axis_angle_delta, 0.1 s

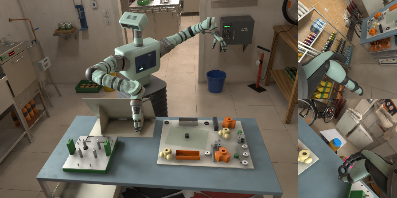R 574 -414 202, 0 0 -100, 71 -70 0, 26, tips 13 19 105, 20 57 106, 5 57 105. L 360 470 330, 0 0 -100, -100 0 0, 81, tips 13 10 103, 18 -89 104, 3 -89 105. Base. Camera 1452 -923 1003, -71 47 -53, 60 80 -9

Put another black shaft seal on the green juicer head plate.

right position: 0.0 0.0 0.0; rotation: -0.99 0.02 -0.17 0.1; gripper: 1.1; thumb: 0.0 0.4 -0.1; index: 0.0 -0.2 -0.1; middle: 0.0 -0.1 0.0
left position: -0.1 0.0 0.0; rotation: -0.99 -0.12 -0.04 0.1
base: -3.8 -3.8 0.0
